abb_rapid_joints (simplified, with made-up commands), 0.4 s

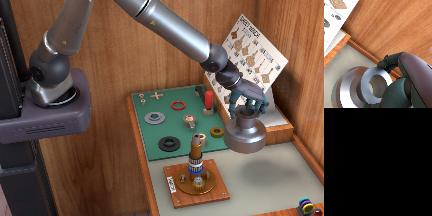R joints 38 38 24 97 -4 12 -19, 611 -145 257, 1 -1 -100, 100 -1 1, 60, tips 15 8 125, 24 85 125, 6 82 125, -10 42 56, -22 42 51. Torso joints 802. Base. Camera 206 -1041 954, 14 81 -57, 98 -19 -3
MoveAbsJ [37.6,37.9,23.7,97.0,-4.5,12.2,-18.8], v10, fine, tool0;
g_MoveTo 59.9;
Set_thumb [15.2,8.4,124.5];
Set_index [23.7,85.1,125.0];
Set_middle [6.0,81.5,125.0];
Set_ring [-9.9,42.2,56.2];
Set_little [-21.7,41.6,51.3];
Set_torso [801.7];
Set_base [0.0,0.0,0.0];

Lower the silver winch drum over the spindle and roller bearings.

MoveAbsJ [61.6,20.1,41.9,113.3,4.9,17.3,-29.7], v300, fine, tool0;
g_MoveTo 45.1;
Set_thumb [16.2,29.9,122.4];
Set_index [22.6,73.6,124.3];
Set_middle [6.0,71.2,122.9];
Set_ring [-10.0,42.1,56.2];
Set_little [-21.4,41.6,51.3];
Set_base [-0.2,-0.1,0.0];
